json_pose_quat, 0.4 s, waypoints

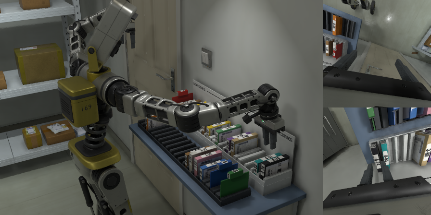R 421 -623 210, 14 -2 -99, 13 99 0, 25. L 380 361 396, 0 0 -100, 0 100 0, 110. Base. Camera -590 -1447 941, 50 76 -41, 83 -56 -3
{"right": {"position": [0.421, -0.623, 0.210], "rotation": [0.072, 0.063, 0.995, -0.006], "gripper": 0.025}, "left": {"position": [0.380, 0.361, 0.396], "rotation": [0.000, 0.001, -1.000, 0.001], "gripper": 0.110}, "base": [0.000, 0.000, 0.000]}

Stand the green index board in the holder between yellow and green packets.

{"right": {"position": [0.282, -0.592, 0.160], "rotation": [0.071, 0.063, 0.995, -0.004]}, "left": {"position": [0.380, 0.360, 0.396]}}
